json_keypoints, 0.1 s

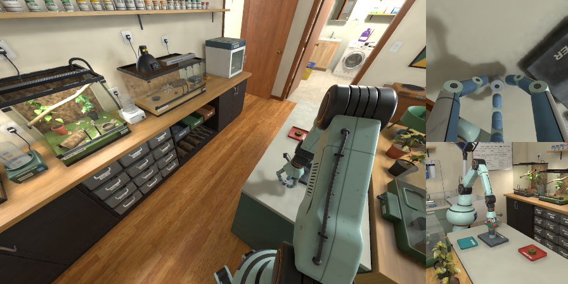R 271 -369 33, 0 1 -100, -71 -71 -1, 37, tips 0 -27 147, 23 13 147, -23 13 147. Base. Camera 48 176 738, 66 -29 -69, -41 -91 0
{"arm": {"points": [271.1, -370.4, 153.1, 290.7, -348.8, 33.3, 250.5, -389.1, 32.9], "thumb": [0.0, -26.6, 146.6], "index": [22.6, 12.8, 146.8], "middle": [-23.1, 13.5, 147.0]}, "base": [0.0, 0.0, 0.000]}

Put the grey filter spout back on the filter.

{"arm": {"points": [271.1, -370.3, 153.4, 288.4, -351.1, 33.5, 252.9, -386.7, 33.2], "thumb": [0.0, -21.6, 146.6], "index": [17.6, 9.8, 146.8], "middle": [-18.1, 10.5, 147.0]}, "base": [0.1, 0.1, 0.000]}
